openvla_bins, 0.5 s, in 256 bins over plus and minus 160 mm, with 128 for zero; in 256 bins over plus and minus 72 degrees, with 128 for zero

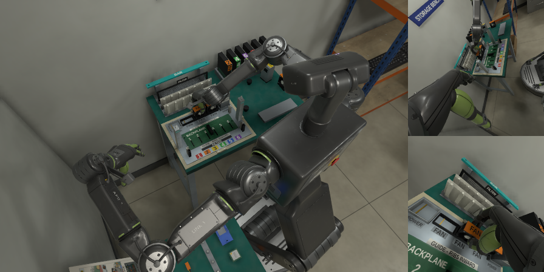R -23 -135 1370, 1 52 85, -49 -74 46, 31, tips 15 24 124, 24 70 125, 7 70 126, -10 43 57, -22 41 52. L -240 108 957, 4 53 85, -37 80 -48, 96, tips 15 12 123, 21 -106 124, 4 -106 125, -13 -107 122, -28 -104 102. Base. Camera 1136, -2 -53 -85

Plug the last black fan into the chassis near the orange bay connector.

129 117 113 128 128 128 102 128 131 128 128 126 128 128 127 128 128 128 132 128 128 130 128 128 128 128 128 128 255 128 128 128 128 128 128 128 128 128 128 128 128 128 128 128 128 128 128
